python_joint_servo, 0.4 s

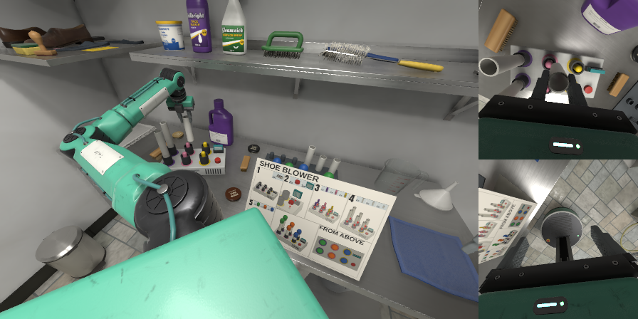R joints 111 25 -92 105 -70 92 -100, 499 -38 358, 0 0 -100, 0 -100 0, 110. L joints 102 123 -84 88 76 -92 28, 174 877 268, 11 23 -97, 91 -42 0, 32. Torso joints 756. Base. Head 65 40. Camera 89 80 656, 32 69 -65, 91 -42 0
right.servo_j([1.938, 0.440, -1.602, 1.841, -1.217, 1.603, -1.740])
right.gripper.move(0.110)
left.servo_j([1.775, 2.144, -1.473, 1.529, 1.320, -1.604, 0.484])
left.gripper.move(0.032)
torso.move(0.756)
base.move(0.000, 0.000, 0.000)
head.move(1.133, 0.703)

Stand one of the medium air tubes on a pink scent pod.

right.servo_j([1.937, 0.440, -1.603, 1.840, -1.218, 1.603, -1.741])
left.servo_j([1.768, 2.161, -1.473, 1.495, 1.318, -1.590, 0.461])
left.gripper.move(0.000)
